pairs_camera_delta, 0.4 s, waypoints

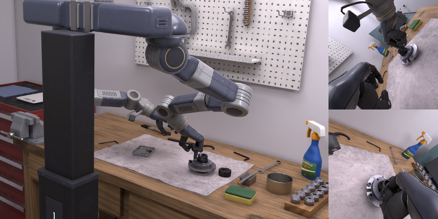R 109 182 1696, -5 96 26, 97 -2 24, 0, tips 21 44 80, 15 63 128, 6 43 74, -10 40 66, -22 39 60. L 43 109 1836, 45 82 35, -83 24 51, 9, tips 18 -30 106, 18 -64 108, 6 -44 74, -10 -40 66, -21 -39 60. Base. Camera 677, 4 -97 -26

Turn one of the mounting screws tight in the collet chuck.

R: position x=+2 y=-2 z=-1 rotation rx=+2.2 ry=-47.8 rz=-13.0 thumb thumb_x=+0 thumb_y=+0 thumb_z=+0 index index_x=+3 index_y=-15 index_z=-4 middle middle_x=+0 middle_y=+0 middle_z=+0 ring ring_x=+0 ring_y=+0 ring_z=+0 little little_x=+0 little_y=+0 little_z=+1 | L: position x=+1 y=+0 z=-2 rotation rx=+0.1 ry=+0.0 rz=+0.0 grip=-1 thumb thumb_x=+0 thumb_y=-1 thumb_z=+0 index index_x=+0 index_y=+0 index_z=+0 middle middle_x=+0 middle_y=+1 middle_z=-1 ring ring_x=+0 ring_y=+0 ring_z=-1 little little_x=+0 little_y=+0 little_z=+0 | base forward=+0 left=+0 turn_left=+0.0
